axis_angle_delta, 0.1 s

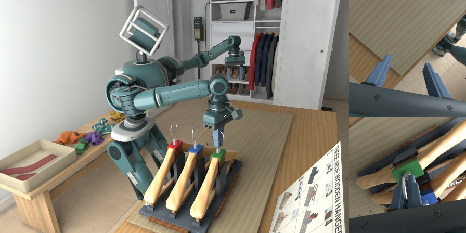R 554 -363 216, 0 0 -100, -27 -96 0, 3. L 402 386 233, 13 -22 -97, -87 -50 0, 58. Base. Camera 820 -1150 678, -44 81 -40, 89 46 -6

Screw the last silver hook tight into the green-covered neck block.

right position: 0.0 0.0 0.0; rotation: 0.00 -0.01 -1.00 29.0; gripper: 0.0
left position: 0.0 0.0 0.0
base: 0.0 0.0 0.0
